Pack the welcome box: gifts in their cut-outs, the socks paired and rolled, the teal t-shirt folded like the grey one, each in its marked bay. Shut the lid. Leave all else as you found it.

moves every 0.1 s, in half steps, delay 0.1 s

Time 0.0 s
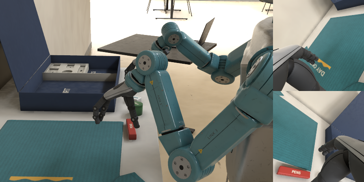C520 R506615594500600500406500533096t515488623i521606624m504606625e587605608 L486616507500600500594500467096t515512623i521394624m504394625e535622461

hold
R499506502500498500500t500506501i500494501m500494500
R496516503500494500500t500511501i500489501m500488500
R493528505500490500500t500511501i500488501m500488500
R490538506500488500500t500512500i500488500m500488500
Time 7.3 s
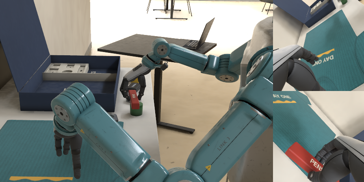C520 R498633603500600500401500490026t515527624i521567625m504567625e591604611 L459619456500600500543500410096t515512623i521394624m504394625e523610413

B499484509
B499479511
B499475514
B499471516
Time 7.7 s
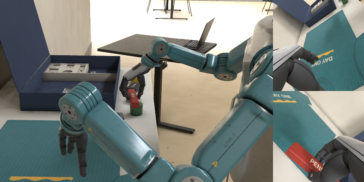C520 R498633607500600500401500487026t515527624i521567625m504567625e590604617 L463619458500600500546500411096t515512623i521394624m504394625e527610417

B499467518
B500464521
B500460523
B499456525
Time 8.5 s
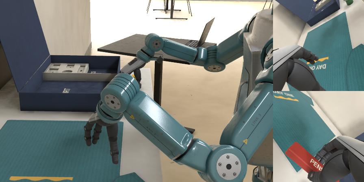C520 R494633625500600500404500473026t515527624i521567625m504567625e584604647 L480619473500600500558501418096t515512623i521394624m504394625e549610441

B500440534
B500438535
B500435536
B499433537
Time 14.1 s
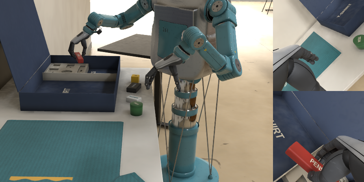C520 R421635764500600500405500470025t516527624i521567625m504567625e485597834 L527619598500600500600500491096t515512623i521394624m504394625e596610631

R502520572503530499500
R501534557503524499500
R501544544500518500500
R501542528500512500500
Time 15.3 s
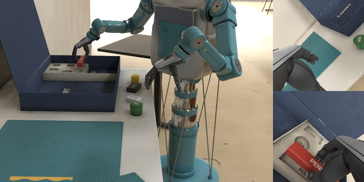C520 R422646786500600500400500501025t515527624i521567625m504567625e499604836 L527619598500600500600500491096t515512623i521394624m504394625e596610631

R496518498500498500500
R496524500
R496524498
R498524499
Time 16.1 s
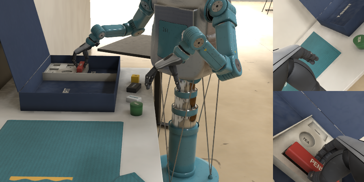C520 R421655785500600500400500500025t515527624i521567625m504567625e500607835 L527619598500600500600500491096t515512623i521394624m504394625e596610631

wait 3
Rt500506498i500496499m500498499
Rt500501500i500499500m500499500
Rt500499500i500501500m500501500
R500500500t500499500i500502500m500502500
Rt500498500i500503500m500503500
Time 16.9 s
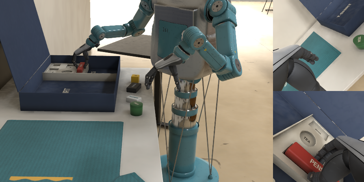C520 R421656786500600500400500500027t515525624i521567625m504568625e501607834 L527619598500600500600500491096t515512623i521394624m504394625e596610631

Rt500498500i500503500m500503500
Rt500496500i500504500m500504500
hold
hold
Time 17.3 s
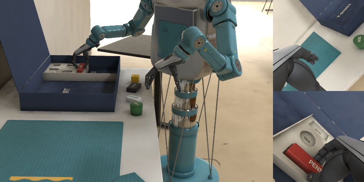C520 R421656786500600500400500500034t515523624i521571625m504572625e501607834 L527619598500600500600500491096t515512623i521394624m504394625e596610631

hold
hold
hold
R500482500t500495500i500505500m500505500
R499460497500498500500t500489500i500511500m500510500
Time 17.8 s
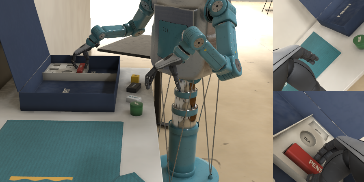C520 R421656786500600500400500500038t515520624i521573625m504574625e501607834 L527619598500600500600500491096t515512623i521394624m504394625e596610631

R499442486500494500500m500510500
R497436471500492500500
R497442451500486500500
R496452435500480500500
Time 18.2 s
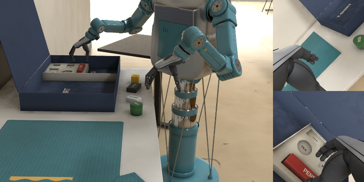C520 R420644781500600500400500495059t515510624i521584625m504584625e497604835 L527619598500600500600500491096t515512623i521394624m504394625e596610631

R498468424500474500500e442478485
R501480417500472500500
R505490414498468499500
R508496413498466499500
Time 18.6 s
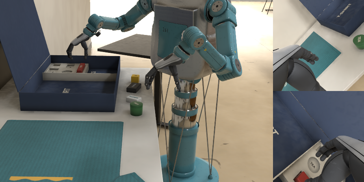C520 R421637765500600500403500476059t515510624i521584625m504584625e485600832 L527619598500600500600500491096t515512623i521394624m504394625e596610631

R511498413500466500500
R511498411500466500500
R511500411498468499500
R512500414498468499500
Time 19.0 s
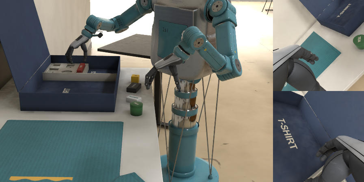C520 R423637746500600501412500453059t515510624i521584625m504584625e476601824 L527619598500600500600500491096t515512623i521394624m504394625e596610631

R522498417498470499500
R532498419498474499500
R543500423499478502500
R552500428500480500500
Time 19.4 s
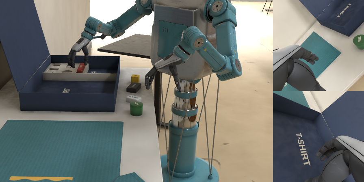C520 R427637730500600500422500437059t515510624i521584625m504584625e470605812 L527619598500600500600500491096t515512623i521394624m504394625e596610631

R558500429498482499500
R562500431498484499500
R564500432500486500500
R564500432500486500500
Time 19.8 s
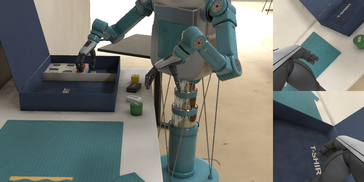C520 R441637713500600500432500426059t515510624i521584625m504584625e470611801 L527619598500600500600500491096t515512623i521394624m504394625e596610631

R562500431500484500500
R564500432500484500500
R566500436498486499500
R570500442498488499500
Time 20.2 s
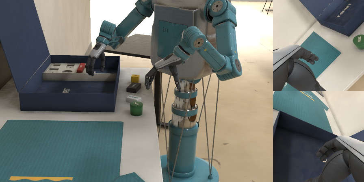C520 R454637698500600500441500419059t515510624i521584625m504584625e471616787 L527619598500600500600500491096t515512623i521394624m504394625e596610631

R574502451500490500500
R579502458500494500500
R585502468
R588504475
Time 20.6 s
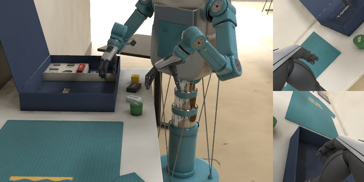C520 R471637688500600500446500416059t515510624i521584625m504584625e475620776 L527619598500600500600500491096t515512623i521394624m504394625e596610631

R589506477
R586510480
R575520483
R562534486
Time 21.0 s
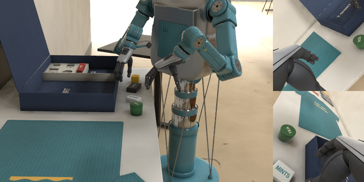C520 R487638684500600500446500416059t515510624i521584625m504584625e483624767 L527619598500600500600500491096t515512623i521394624m504394625e596610631

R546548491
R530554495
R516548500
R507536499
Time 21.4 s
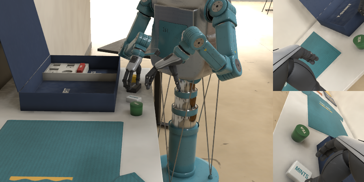C520 R498649682500600500446500416059t515510624i521584625m504584625e490628767 L527619598500600500600500491096t515512623i521394624m504394625e596610631

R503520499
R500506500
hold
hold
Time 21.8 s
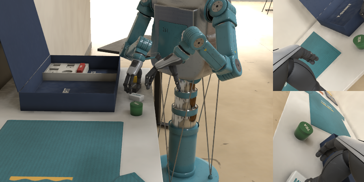C520 R499652682500600500446500416059t515510624i521584625m504584625e491628769 L527619598500600500600500491096t515512623i521394624m504394625e596610631

hold
R503500511500498500500e493498510
R507502520e492498519
R513504532
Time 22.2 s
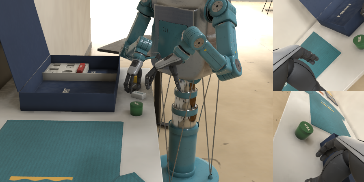C520 R499652683500600500446500416059t515510624i521584625m504584625e491628770 L527619598500600500600500491096t515512623i521394624m504394625e596610631

R517506541
R518508543500498500500
R517512541
R513522532
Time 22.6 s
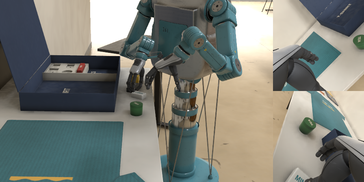C520 R502654692500600500447500415059t515510624i521584625m504584625e491629777 L527619598500600500600500491096t515512623i521394624m504394625e596610631

R507530520
R502536508
R501536503
R500528500
